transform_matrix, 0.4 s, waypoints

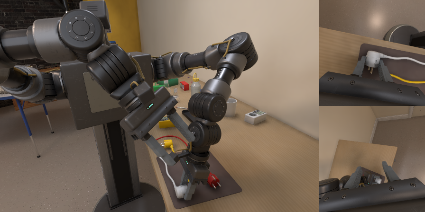R 601 24 275, 43 45 -78, 29 -89 -35, 59. L 501 104 23, -6 -27 -96, -97 24 -1, 36. Base. Camera 881 -141 503, -84 38 -37, 44 90 -6
right matrix: 0.854 0.294 0.430 0.601 0.078 -0.888 0.453 0.024 0.515 -0.354 -0.781 0.275; gripper: 0.059
left matrix: -0.228 -0.972 -0.060 0.501 -0.933 0.236 -0.270 0.104 0.277 -0.006 -0.961 0.023; gripper: 0.036
base: 0.000 0.000 0.000

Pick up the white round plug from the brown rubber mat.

right matrix: 0.854 0.294 0.430 0.602 0.078 -0.888 0.453 0.026 0.515 -0.354 -0.781 0.277
left matrix: -0.217 -0.974 -0.068 0.503 -0.928 0.227 -0.295 0.104 0.302 -0.001 -0.953 0.049; gripper: 0.026
